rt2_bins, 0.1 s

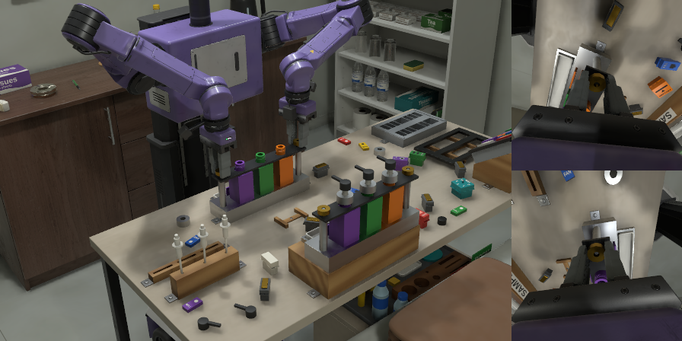R 381 -209 148, 0 1 -100, -100 3 0, 27. L 398 54 148, 0 0 -100, 99 15 0, 27. Base. Camera 1575 -1066 926, -68 56 -47, 65 76 -5

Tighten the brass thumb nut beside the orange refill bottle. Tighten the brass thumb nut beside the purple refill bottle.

0 128 128 128 128 128 88 255 128 128 128 128 128 88 255 128 128 128
